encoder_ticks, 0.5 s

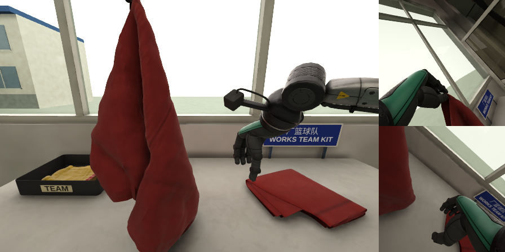R joints 147 50 -107 108 -89 72 -125, 561 -141 1019, -1 5 -100, 100 8 -1, 57, tips 15 11 125, 21 83 125, 4 83 125, -13 83 122, -28 86 109. L joints 125 39 -44 74 105 -54 -6, 577 116 1399, 51 -69 -52, -33 40 -85, 0, tips 16 -40 125, 22 -52 126, 2 -47 124, -12 -47 122, -28 -49 109. Torso joints 129. Base. Head 0 -2. Camera 227 0 1211, 97 0 -25, 0 -100 0
3724,2619,831,3275,1039,2866,622,57,15,11,125,21,83,125,4,83,125,-13,83,122,-28,86,109,3474,2494,1547,2885,3239,1429,1983,0,16,-40,125,22,-52,126,2,-47,124,-12,-47,122,-28,-49,109,129,0,0,2048,2047,2024

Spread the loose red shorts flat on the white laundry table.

3724,2619,831,3276,1039,2866,622,57,15,12,125,21,83,125,4,83,125,-13,83,122,-28,86,109,3441,2459,1620,2856,3322,1441,1906,0,20,-77,106,18,-28,115,5,-39,120,-12,-47,122,-28,-49,109,129,0,0,2048,2048,2026
